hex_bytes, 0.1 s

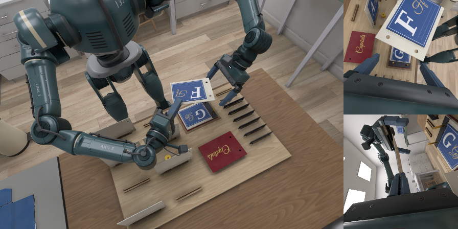R -18 512 339, 47 1 88, 0 100 -1, 3. L 115 554 412, -53 82 -23, -36 3 93, 110. Base. Camera 700, -7 86 50, 100 8 0

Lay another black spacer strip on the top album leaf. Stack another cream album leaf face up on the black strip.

800800800800800800FFF8547C47667BC62F8AE000800800800
